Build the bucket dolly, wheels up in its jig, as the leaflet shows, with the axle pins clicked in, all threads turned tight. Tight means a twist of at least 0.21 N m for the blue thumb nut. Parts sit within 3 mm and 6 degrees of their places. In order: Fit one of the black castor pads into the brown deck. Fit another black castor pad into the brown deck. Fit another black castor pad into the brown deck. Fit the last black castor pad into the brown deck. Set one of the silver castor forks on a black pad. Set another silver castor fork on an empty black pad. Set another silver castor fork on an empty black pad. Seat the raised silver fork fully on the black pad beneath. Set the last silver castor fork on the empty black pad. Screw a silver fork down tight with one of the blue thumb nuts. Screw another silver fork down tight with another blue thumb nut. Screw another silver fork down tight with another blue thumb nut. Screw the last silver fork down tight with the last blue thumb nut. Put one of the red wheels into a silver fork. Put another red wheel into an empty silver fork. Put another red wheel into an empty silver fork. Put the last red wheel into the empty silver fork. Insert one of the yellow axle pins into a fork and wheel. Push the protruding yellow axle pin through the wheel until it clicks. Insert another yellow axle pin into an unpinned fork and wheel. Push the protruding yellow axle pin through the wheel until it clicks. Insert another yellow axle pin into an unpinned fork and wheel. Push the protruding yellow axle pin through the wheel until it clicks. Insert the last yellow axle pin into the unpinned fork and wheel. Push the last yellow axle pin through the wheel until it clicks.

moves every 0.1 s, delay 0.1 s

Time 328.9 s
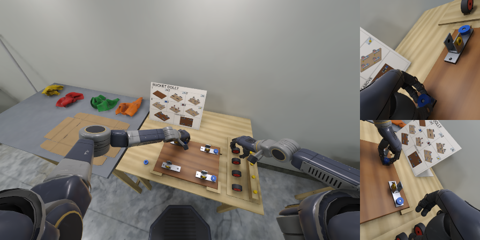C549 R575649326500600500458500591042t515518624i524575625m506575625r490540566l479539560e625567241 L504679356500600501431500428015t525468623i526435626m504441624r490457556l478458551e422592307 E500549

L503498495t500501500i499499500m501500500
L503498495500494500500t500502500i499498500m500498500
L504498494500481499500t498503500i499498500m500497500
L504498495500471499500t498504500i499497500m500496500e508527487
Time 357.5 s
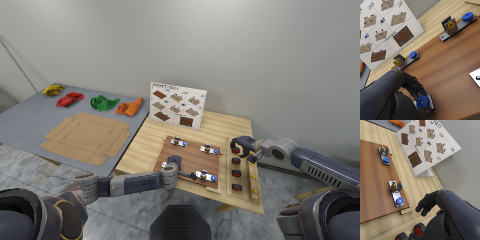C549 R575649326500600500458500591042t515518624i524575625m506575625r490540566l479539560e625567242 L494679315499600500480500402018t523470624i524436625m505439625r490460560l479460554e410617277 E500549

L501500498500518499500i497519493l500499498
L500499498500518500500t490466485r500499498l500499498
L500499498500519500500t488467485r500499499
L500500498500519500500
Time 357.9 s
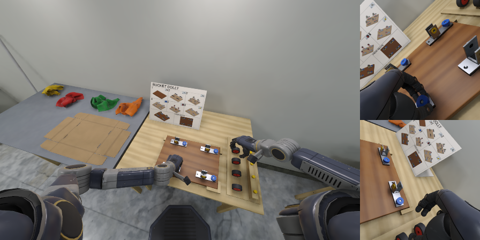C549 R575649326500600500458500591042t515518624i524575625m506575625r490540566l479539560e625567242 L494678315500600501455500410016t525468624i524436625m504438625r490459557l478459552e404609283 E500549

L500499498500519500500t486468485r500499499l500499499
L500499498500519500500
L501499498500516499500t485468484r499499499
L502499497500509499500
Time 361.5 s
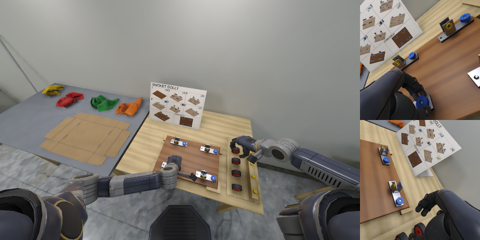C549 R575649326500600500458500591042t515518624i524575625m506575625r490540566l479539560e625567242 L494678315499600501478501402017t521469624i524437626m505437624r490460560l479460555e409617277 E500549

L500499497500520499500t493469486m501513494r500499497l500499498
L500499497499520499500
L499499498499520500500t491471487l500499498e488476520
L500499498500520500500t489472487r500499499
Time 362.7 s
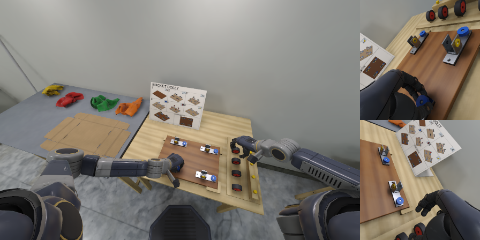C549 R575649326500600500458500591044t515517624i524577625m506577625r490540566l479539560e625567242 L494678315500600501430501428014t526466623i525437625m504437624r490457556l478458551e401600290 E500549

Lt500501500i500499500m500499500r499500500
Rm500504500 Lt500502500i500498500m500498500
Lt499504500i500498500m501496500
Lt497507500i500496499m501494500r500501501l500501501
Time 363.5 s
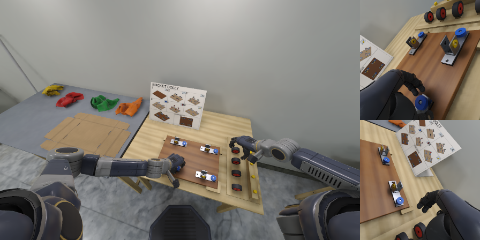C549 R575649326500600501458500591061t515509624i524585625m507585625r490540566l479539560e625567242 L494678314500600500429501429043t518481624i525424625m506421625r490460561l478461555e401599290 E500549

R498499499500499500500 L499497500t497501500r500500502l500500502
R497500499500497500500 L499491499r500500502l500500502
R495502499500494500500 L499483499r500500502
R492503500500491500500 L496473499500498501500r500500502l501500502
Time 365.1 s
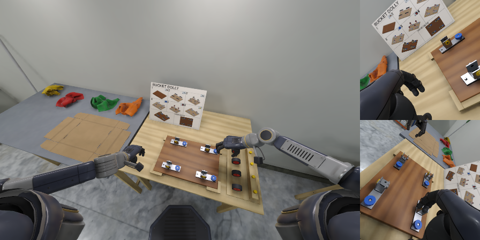C549 R560655327499600500405499530061t515509624i524585625m507585625r490540566l479539560e622578259 L437655318500600500487500401042t515482624i524425625m506424625r490460566l479460559e372574252 E500549

R490505500501483500500 L459498502500488500500e496485479
R490505500500484500500 L468499502500492500500
R490504500500486499500 L479499501500495500500
R492503499500490499500 L490499500
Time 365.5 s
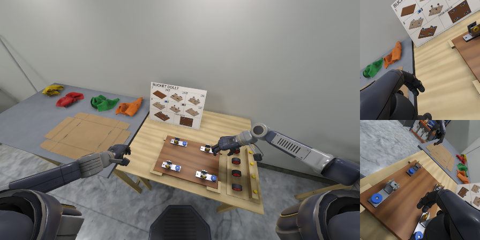C549 R556657327500600501400500506061t515509624i524585625m506585625r490540566l479539560e619581266 L423655319501600500500500400042t515482624i524425625m506424625r490460566l479460559e371568244 E500549

R495502499500493500500
hold
hold
L501500499
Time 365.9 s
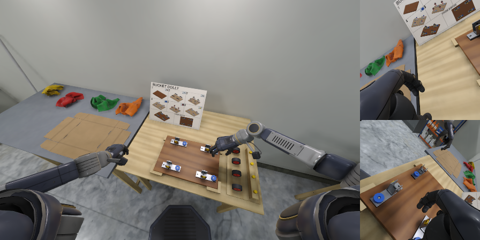C549 R554658327500600501400500500061t515509624i524585625m506585625r490540566l479539560e618582268 L422655319500600500500500400042t515482624i524425625m506424625r490460566l479460559e371568244 E500549

hold
hold
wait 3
B500500498
B499500487
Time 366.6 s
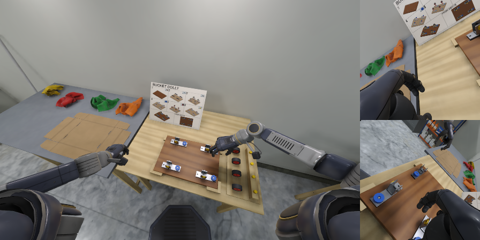C549 R554658327500600501400500500061t515509624i524585625m506585625r490540566l479539560e618582268 L423655319500600500500500400042t515482624i524425625m506424625r490460566l479460559e371568244 E500549

B499500469
B499500453
B499500443
B498499441
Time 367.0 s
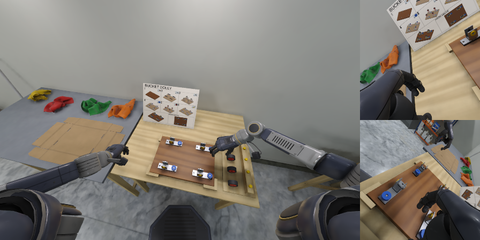C549 R554658327500600501400500500061t515509624i524585625m506585625r490540566l479539560e619581265 L423655319501600500500500400042t515482624i524425625m506424625r490460566l479460559e372568247 E500549

B498499445
B499500457
B499500473
hold
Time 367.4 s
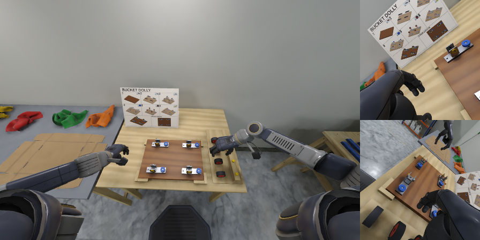C549 R554658327500600501400500500061t515509624i524585625m507585625r490540566l479539560e618582267 L422655319500600500500500400042t515482624i524425625m506424625r490460566l479460559e370568245 E500549

hold
hold
hold
hold
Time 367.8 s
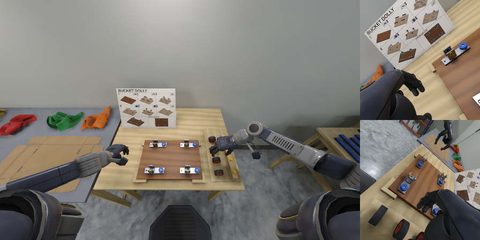C549 R554658327500600501400500500061t515509624i524585625m506585625r490540566l479539560e618582268 L423655319500600500500500400042t515482624i524425625m506424625r490460566l479460559e371568244 E500549

R501504499
R500510499
R500515499
R500517499
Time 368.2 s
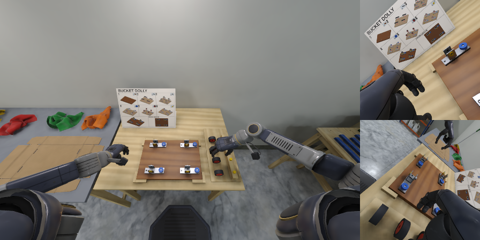C549 R554661327500600501400500500061t515509624i524585625m507585625r490540566l479539560e617584268 L423655319500600500500500400042t515482624i524425625m506424625r490460566l479460559e371568244 E500549

R501516499
R501513499
R500508499
hold
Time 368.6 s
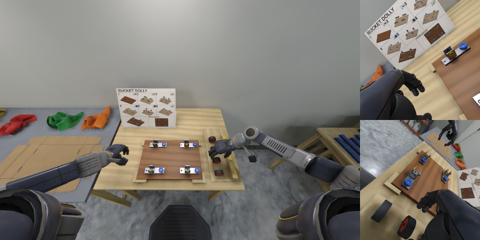C549 R554668327500600500400500500061t515509624i524585625m506585625r490540566l479539560e616588268 L423655319500600500500500400042t515482624i524425625m506424625r490460566l479460559e371568244 E500549

hold
hold
R501507500500501500500e498501504
R501514500
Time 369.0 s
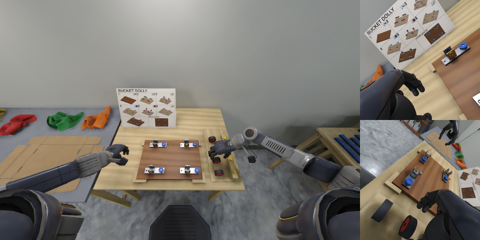C549 R555669327500600501400500501061t515509624i524585625m506585625r490540566l479539560e615588269 L423655319500600500500500400042t515482624i524425625m506424625r490460566l479460559e371568244 E500549

R500518500
R500517500
R499514499
R500511499
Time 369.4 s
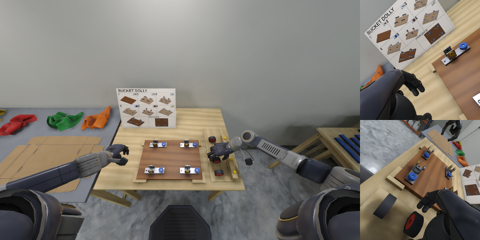C549 R554677327500600500400500501061t515509624i524585625m506585625r490540566l479539560e613592269 L423655319500600500500500400042t515482624i524425625m506424625r490460566l479460559e371568244 E500549

R500506499
hold
hold
R500500499t500506500i500495500m500496500
R500501499i500494500m500495500
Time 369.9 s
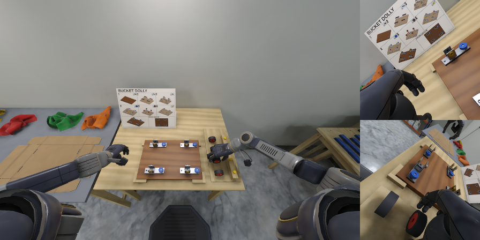C549 R554678327500600500400500501059t515510624i524584625m506584625r490540566l479539560e612594269 L423655319500600500500500400042t515482624i524425625m506424625r490460566l479460559e371568244 E500549

R500501499499500500500t500506500i500494500m500495500
Rt500504500i500495500m500495500
R500500499500500500500t500504500i500495500m500495500
R501501499t500504500i500500501m500495500
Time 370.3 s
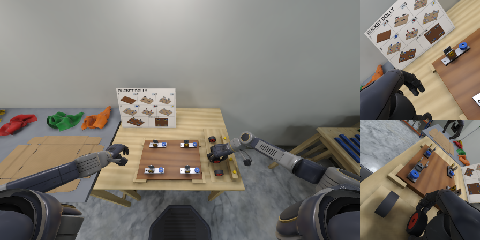C549 R554679327500600500400500501047t515515624i524577625m506578625r490540566l479539560e612594270 L423655319500600500500500400042t515482624i524425625m506424625r490460566l479460559e371568244 E500549

R501501499i500499500m500499500
Rt501511499i499494500m500495499r500500498l500500498
Rt502518497i499490499m500491498r500500497l501500497
Rt502519496i499490498r500500497
R501499499t501520496i499488498m499488497r500500497l501501497
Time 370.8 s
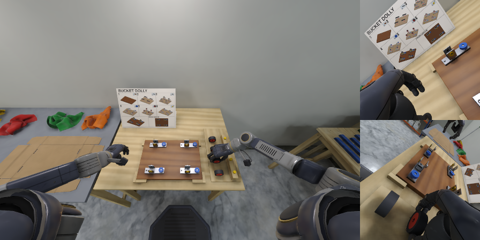C549 R554679327500600500400500501045t515518624i524577626m507578625r490540563l479539557e612594270 L423655319500600500500500400042t515482624i524425625m506424625r490460566l479460559e371568244 E500549

R500493499r500500497
R498486500r500500497l500500498e504490503
R487482503m500489497r500500497l500500498
R474482506
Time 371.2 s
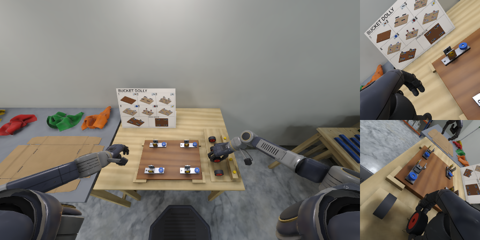C549 R552674328500600500400500501044t515517624i524577625m506577625r490540560l479540554e613591271 L422655319500600500500500400042t515482624i524425625m506424625r490460566l479460559e371568244 E500549

R461484510t501521496r500501497l500501498
R453487512e485495532
R449490513e480495536
R449492513r500501499l500501499e476497536
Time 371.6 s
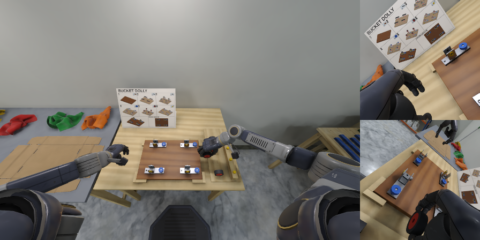C549 R533669333500600499400500501044t515517624i524576625m506577625r490541557l478541552e607589284 L423655319500600500500500400042t515482624i524425625m506424625r490460566l479460559e371568244 E500549

R450492513e473499534
R450492513e470498533
R449492513r499501499e467498531
R449493513e463499529
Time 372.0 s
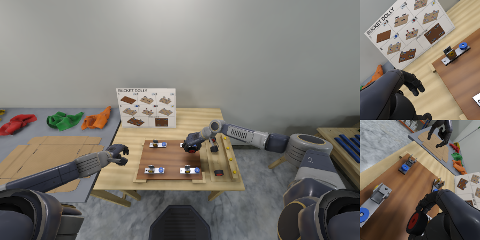C549 R510665339500600499400500501044t515517624i524576625m506577625r490542556l478542551e594588299 L423655319500600500500500400042t515482624i524425625m506424625r490460566l479460559e371568244 E500549

R449493513e461498527
R450493513e458498524
R450492513e456498521
R450492513e454498518
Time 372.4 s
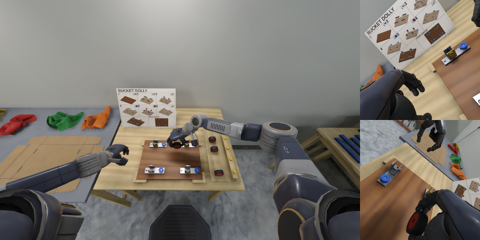C549 R488663346500600499400500501044t515517624i524576625m506577625r490543556l478542551e576587309 L423655319500600500500500400042t515482624i524425625m506424625r490460566l479460559e371568244 E500549

R450493513e451498515
R451494513e449499510
R454496512e450500505
R460499510e453501501
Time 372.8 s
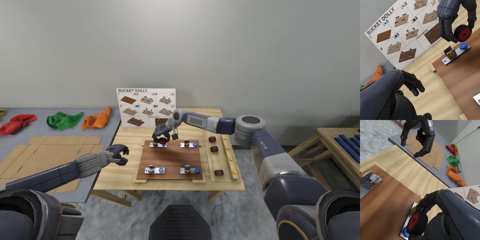C549 R466661352500600499400500501044t515517624i524576625m506577625r490543556l478542551e554586314 L423655319500600500500500400042t515482624i524425625m506424625r490460566l479460559e371568244 E500549

R472504507
R485508504
R495506501
hold
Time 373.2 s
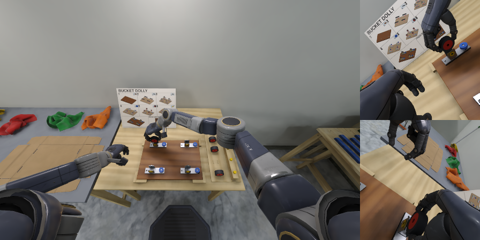C549 R457663354500600499400500501044t515517624i524576625m506577625r490543556l478542551e542587313 L423655319500600500500500400042t515482624i524425625m506424625r490460566l479460559e372568244 E500549

hold
hold
hold
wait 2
R502498499
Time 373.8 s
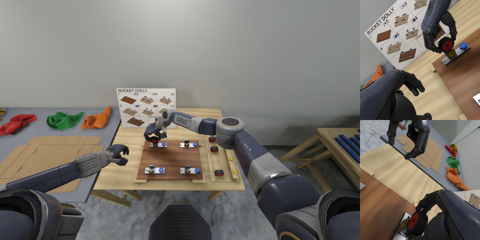C549 R457663354500600500400500501044t515517624i524576625m506577625r490543556l478542551e542587313 L423655319501600500500500400042t515482624i524425625m506424625r490460566l479460559e371568244 E500549

hold
hold
hold
R500500500
R500501501
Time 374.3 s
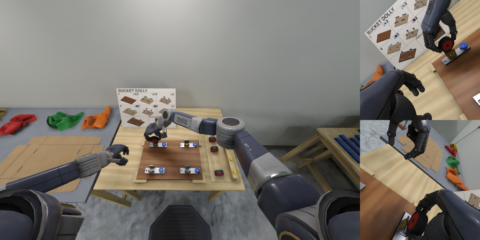C549 R457663354500600500400500501044t515517624i524576625m506577625r490543556l478542551e542587313 L423655319500600500500500400042t515482624i524425625m506424625r490460566l479460559e371568244 E500549

hold
hold
R501500499
R501502499
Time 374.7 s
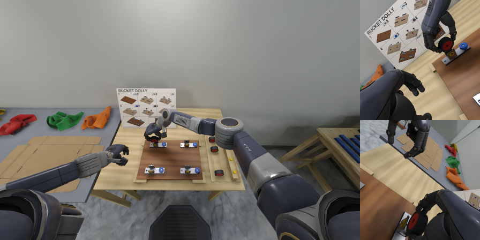C549 R457664355500600500400500501044t515517624i524576625m506577625r490543556l478542551e541588313 L423655319500600500500500400042t515482624i524425625m506424625r490460566l479460559e371568244 E500549

R500503499
R500502499
R501501499
hold
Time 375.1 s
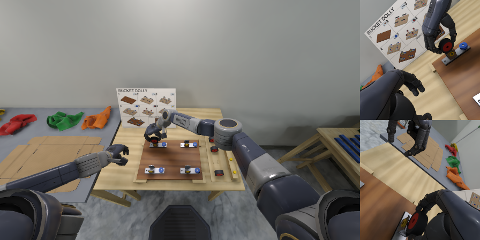C549 R457665355500600500400500501044t515517624i524576625m506577625r490543556l478542551e540589312 L423655319500600500500500400042t515482624i524425625m506424625r490460566l479460559e371568244 E500549

hold
hold
R501504498
R501509498
R501512498
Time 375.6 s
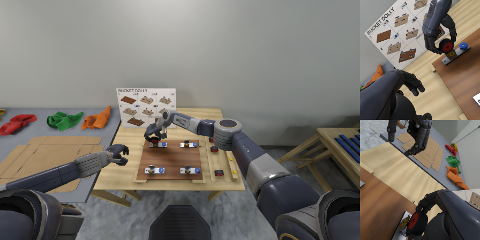C549 R457666355500600500400500501044t515517624i524576625m506577625r490543556l478542551e539590312 L423655319500600500500500400042t515482624i524425625m506424625r490460566l479460559e371568244 E500549

R501511499
R501511499
R502510499
R501507498
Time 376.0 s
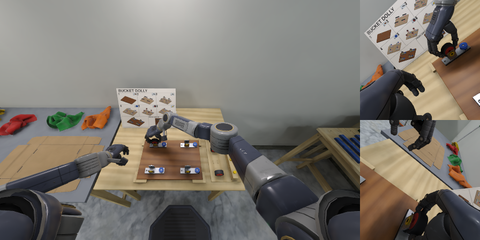C549 R457672355500600500400500501044t515517624i524576625m506577625r490543556l478542551e536593310 L423655319500600500500500400042t515482624i524425625m506424625r490460566l479460559e371568244 E500549

R501503499501500500500
R501501499
hold
hold
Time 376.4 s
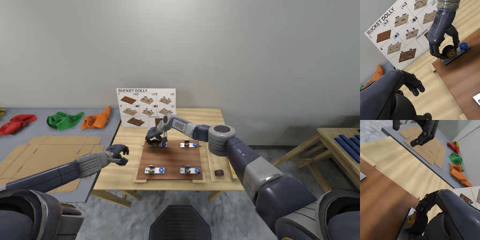C549 R457674355500600500400500501044t515517624i524576625m506577625r490543556l478542551e536593309 L423655319500600500500500400042t515482624i524425625m506424625r490460566l479460559e371568244 E500549

hold
Rt501511498i500494499m500495499
Rt499500500i500499500m500499500
Rt500499500i500502500m500501500
Rt500498500i500503500m500503500
Rt500497500i500504500m500504500
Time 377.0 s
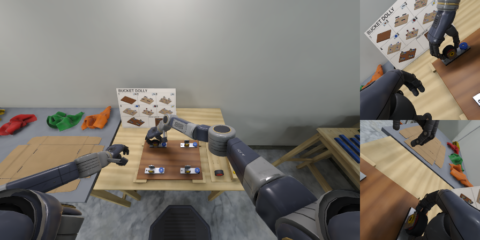C549 R457674355500600500400500501048t514515625i524578625m507578625r490543556l478542551e536593309 L423655319500600500500500400042t515482624i524425625m506424625r490460566l479460559e371568244 E500549

Rt500492500i500507500m500508500r500499502l500499502
Rt500494500m500506500r501497503l500499504
Rr500498506l500499503
Rr500499504l501498503
